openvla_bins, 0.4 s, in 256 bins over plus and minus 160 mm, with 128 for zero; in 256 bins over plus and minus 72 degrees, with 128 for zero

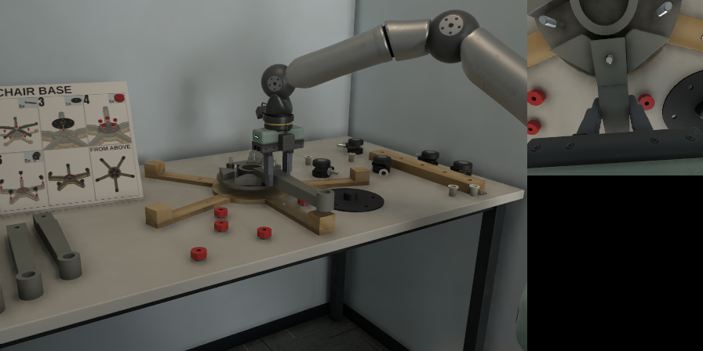R 33 9 1179, 0 96 28, 86 -14 49, 35. Camera 427, 1 -95 -30

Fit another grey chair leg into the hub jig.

128 135 130 128 128 128 0
